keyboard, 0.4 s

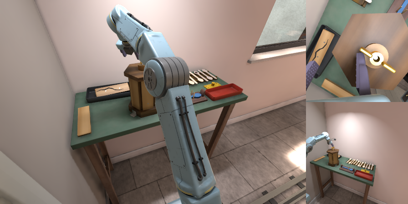R -79 251 689, 22 87 44, 89 0 -46, 72. Base. Head -21 38. Camera 1593, 0 61 79, 100 0 0

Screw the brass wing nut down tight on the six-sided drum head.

> d24 w9 q2
